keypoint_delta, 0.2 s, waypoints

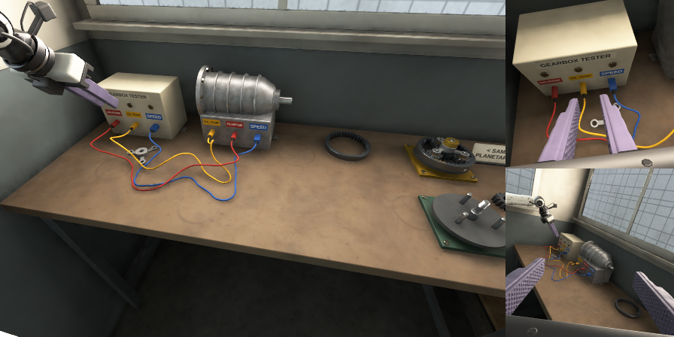R 394 90 49, -67 7 74, 73 -14 67, 128. L -379 268 555, 11 78 62, 98 0 -18, 30. Base. Head 18 42. Camera 1295, 0 67 74, 100 0 0

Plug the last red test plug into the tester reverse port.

R500500500500500500500499500 L501499499501501499501501500 B500500500 E499500
